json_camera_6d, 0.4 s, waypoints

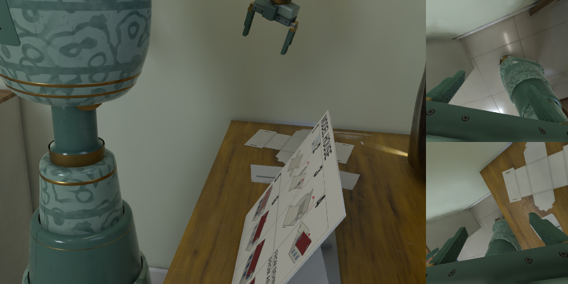R 143 -278 1366, -23 76 61, 83 48 -28, 110. L -361 -212 1505, -3 93 37, 72 28 -64, 110. Base. Camera 566, 3 -93 -37
{"right": {"position": [0.143, -0.278, 1.366], "rotation": [0.503, -0.448, 0.739, 0.834, 0.478, -0.278], "gripper": 0.110}, "left": {"position": [-0.361, -0.212, 1.505], "rotation": [0.693, -0.250, 0.676, 0.720, 0.275, -0.637], "gripper": 0.110}, "base": [0.000, 0.000, 0.000]}

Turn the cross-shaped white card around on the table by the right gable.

{"right": {"position": [0.218, -0.277, 1.295], "rotation": [0.393, -0.341, 0.854, 0.919, 0.174, -0.353], "gripper": 0.110}, "left": {"position": [-0.361, -0.212, 1.505], "rotation": [0.693, -0.251, 0.676, 0.720, 0.275, -0.637], "gripper": 0.110}, "base": [0.000, 0.000, 0.001]}
